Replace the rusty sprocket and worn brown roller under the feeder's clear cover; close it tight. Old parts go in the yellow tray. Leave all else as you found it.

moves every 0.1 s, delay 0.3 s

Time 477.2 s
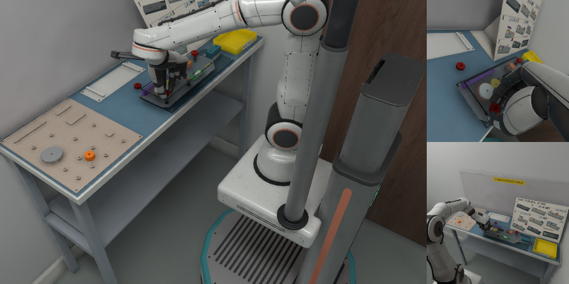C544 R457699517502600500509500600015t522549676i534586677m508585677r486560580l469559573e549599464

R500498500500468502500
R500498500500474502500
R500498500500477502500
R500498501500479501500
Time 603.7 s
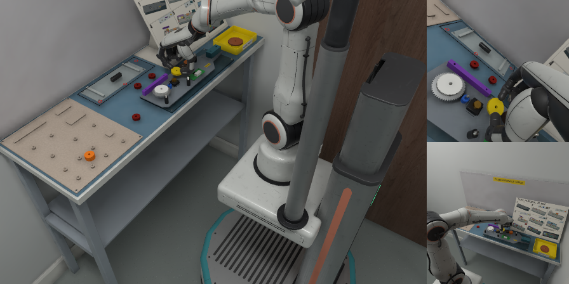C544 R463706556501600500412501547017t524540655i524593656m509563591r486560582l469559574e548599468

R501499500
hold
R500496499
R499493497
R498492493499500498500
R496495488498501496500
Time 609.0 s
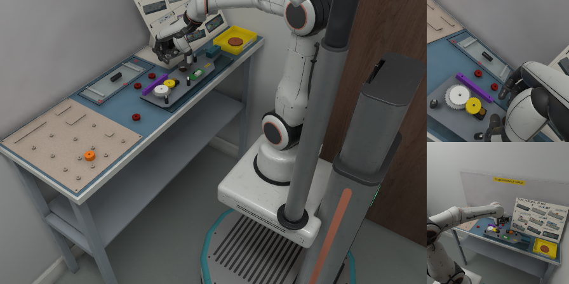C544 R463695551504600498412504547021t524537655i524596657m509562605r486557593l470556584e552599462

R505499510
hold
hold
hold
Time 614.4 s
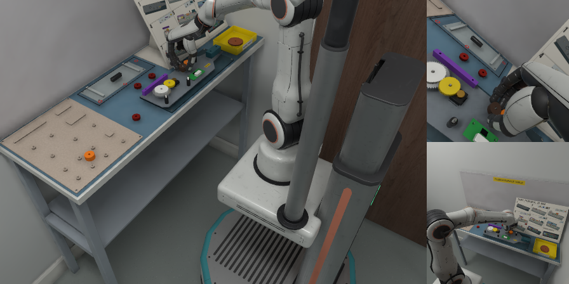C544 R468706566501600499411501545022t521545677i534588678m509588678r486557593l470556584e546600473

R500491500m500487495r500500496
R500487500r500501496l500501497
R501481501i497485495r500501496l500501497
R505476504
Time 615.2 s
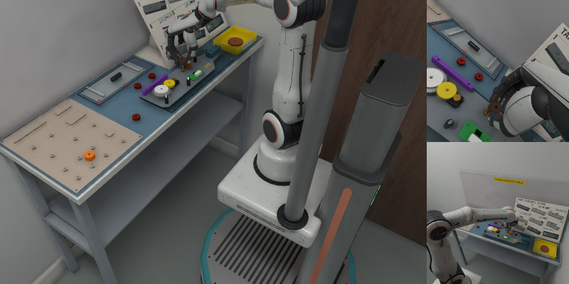C544 R469698566501600500411501545018t521548676i534588678m508587677r486558583l470558575e547599471

R532499534
R533500536500502500500
R534500537500503500500
R534499537501503499500
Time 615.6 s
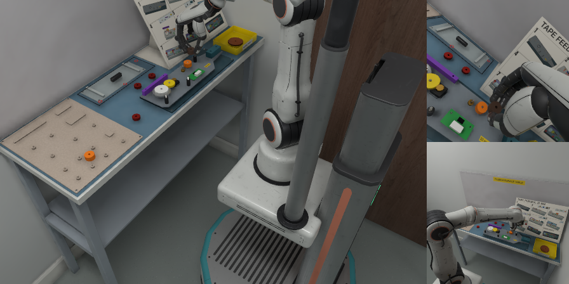C544 R478694577500600500412501548018t521548675i534588678m508587677r486559581l469559573e547600474

R535499537501503499500
R534500536501503500500
R533500535501503500500
R531500534
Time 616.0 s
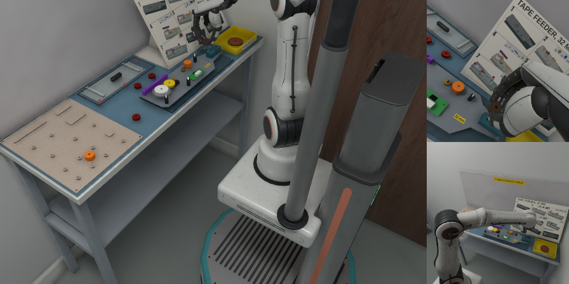C544 R492694593500600499414501551018t521548675i534588678m508587677r486560580l469559572e546602485

R527503528500502499500
R522508522
R514513514501502499500
R506517507
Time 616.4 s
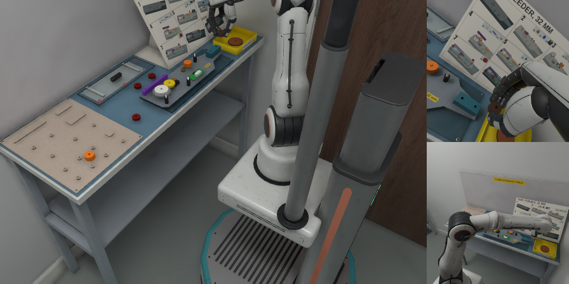C544 R506694609500600499416500554018t521548675i534588678m508587677r486560580l469559572e547605497

R502514502
R500507499
hold
hold
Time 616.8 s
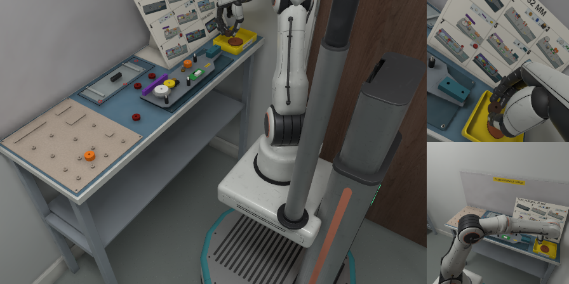C544 R513700617500600499417501556018t521548675i534588678m508587677r486560580l469559572e549609504

hold
hold
hold
R500498498
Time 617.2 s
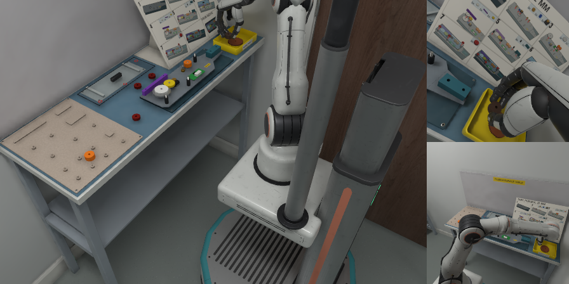C544 R513702617501600500417501556018t521548675i534588678m508587677r486560580l469559572e548609504

hold
Ri497484494m500489495r499501499
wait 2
R500508499
R500517499
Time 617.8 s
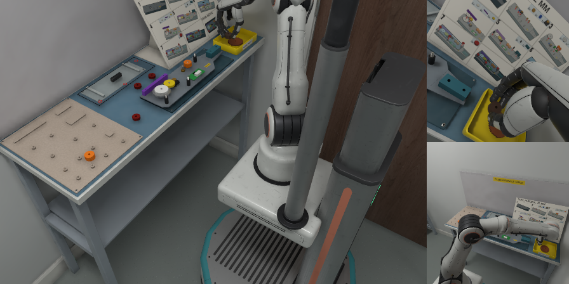C544 R513702617501600500417501556018t521548675i534588678m508587677r486560579l469559572e548609503

R500521499
R500517499
R500513499
R500508499
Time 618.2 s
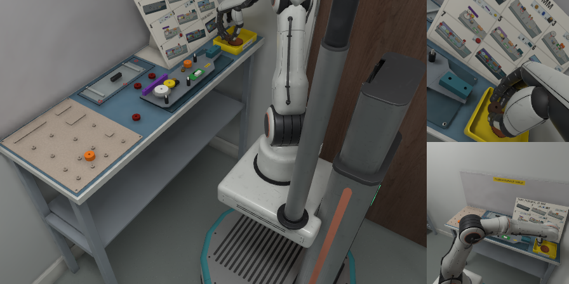C544 R513706617501600500417501556018t521548676i534588677m509587677r485561579l469559572e548609505

R500504499
hold
hold
hold
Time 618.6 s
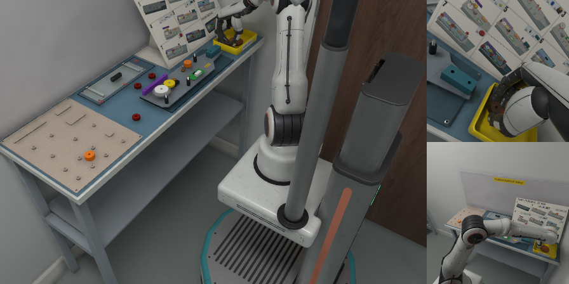C544 R512712617501600500417501556018t521548676i534588677m509587677r485561579l469559572e548610506

Rt501514496i498492498m500494498
Rt500501500i500499500m500499500
Rt500499500i500501500m500501500
Rt500499500i500502500m500502500
Rt500499499m500502499
Rt500498500i500503500m500503500
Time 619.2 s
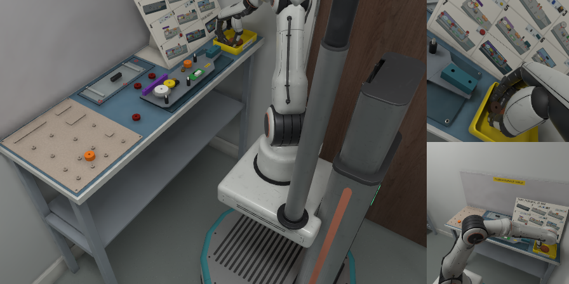C544 R513712617501600500417501556021t521546676i534589678m509588677r485561579l469559572e548610507

Rt500497500i500503500m500504500
Rm500502500
Rt500496500i500501500m500502500r500498506l501498505
Rr501498506l500498505
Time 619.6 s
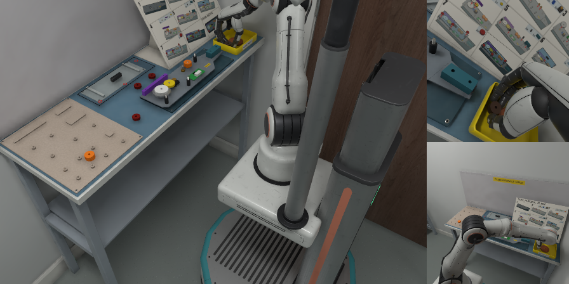C544 R513712617501600500417501556026t521544676i534592678m509591677r485561579l469559572e548610507

R500494499m500501501r501499504l500499503
R500486499m500501501r501499503l500500502
R500476499r500498504l501500502
R500468499t501499501r500497505
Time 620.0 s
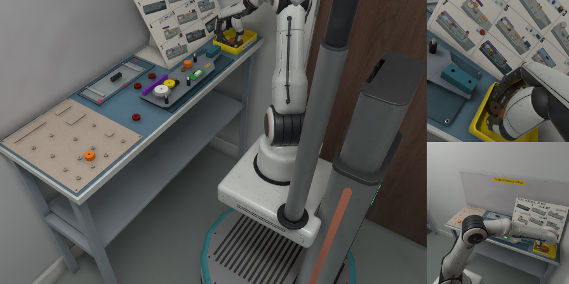C544 R513712617501600500417501556032t521540676i534594678m509593677r486559584l469558576e548610507

R498466496m500501500r500498504l500500502
R494472490500501500500r500500503l500500502
R488480482500502500500r500500503l500500502
R482489475500504500500l500500502
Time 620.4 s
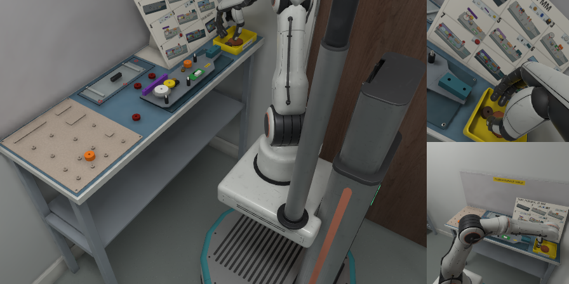C544 R512701617501600500417500556033t521539676i534594678m509593678r486556589l469557578e548609504

R477496467500505500500r499501502l500500502
R472499459500506500500r499501502l500500502
R468499453500507500500
R465499449500508500500l501499501
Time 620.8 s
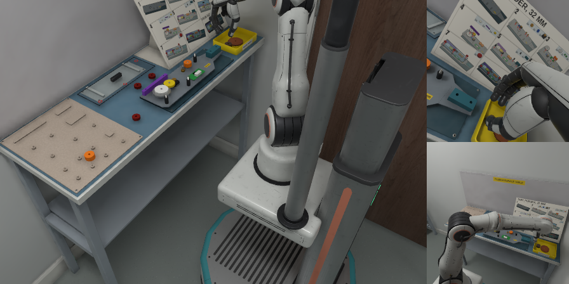C544 R507694608501600500420500560034t521539677i534594678m509594678r486556592l469557581e548605495

R463499447499508500500l501499501
R463499446499508500500
R464499449499507501500l501499501
R465499450499507501500
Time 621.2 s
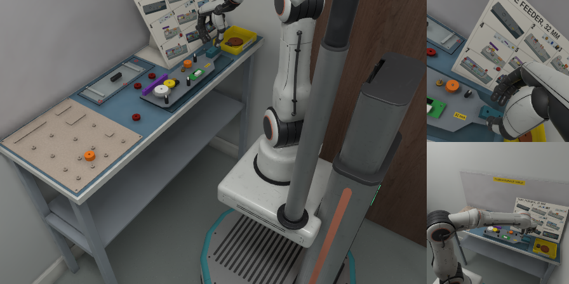C544 R493694587501600500427500568034t522539677i534594678m509594678r486557594l469557583e548600476

R466499451499507500500l500499501
R467499453499507500500
R468500454499507501500
R468500454499508501500l501500501
